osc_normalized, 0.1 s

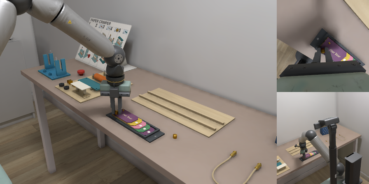R 569 43 835, 0 0 -100, 68 -73 0, 14. Base. Camera 41 -652 1315, 62 67 -42, 73 -68 0

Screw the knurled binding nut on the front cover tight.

[0.000, 0.000, 0.000, -0.001, 0.000, -0.288, 1.00, 0.000, 0.000, 0.000]
